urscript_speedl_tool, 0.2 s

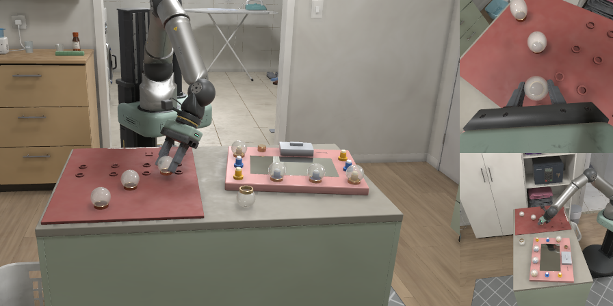R -160 518 1265, -41 82 -41, -71 0 71, 45. Base. Camera 563, 1 35 94, 100 -3 0

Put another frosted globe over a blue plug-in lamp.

speedl(in_tool([0.057, -0.076, -0.153, 0.00, 0.00, 0.00]), a=5)
rq_move(178)
set_base([0.000, 0.000, 0.00])
